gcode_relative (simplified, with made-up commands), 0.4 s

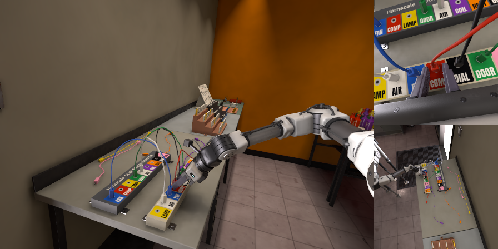R 756 95 52, 57 31 -76, 49 -87 1, 26. Base. Camera 284 502 449, 71 -65 -27, -66 -75 8

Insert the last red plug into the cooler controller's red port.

G91 G1 X-1.1 Y-1.2 Z3.1 A0.0 B0.0 C0.0 S32.0
